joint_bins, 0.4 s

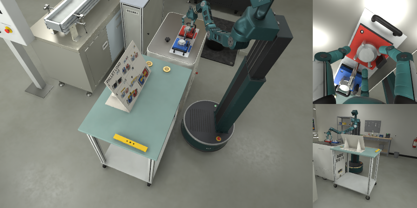R joints 73 53 61 38 -85 130, 332 -555 950, 12 -4 -99, -95 29 -13, 81, tips 0 -49 152, 42 24 153, -42 24 152. Torso joints 636. Base. Camera 555 1093 2128, 0 -55 -83, -100 -7 5

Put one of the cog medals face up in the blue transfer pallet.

109 123 185 124 103 147 139 128 128 128 128 128 128 128 128 128 128 128 128 128
